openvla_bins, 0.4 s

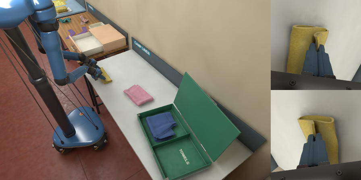R -302 -113 1645, 54 35 76, -68 71 15, 3. L -376 -223 1761, 54 35 77, 67 -73 -14, 4. Base. Camera 1111, -4 -71 -70

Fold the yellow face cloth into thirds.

125 132 129 128 129 126 0 127 129 129 129 130 126 0 128 128 128
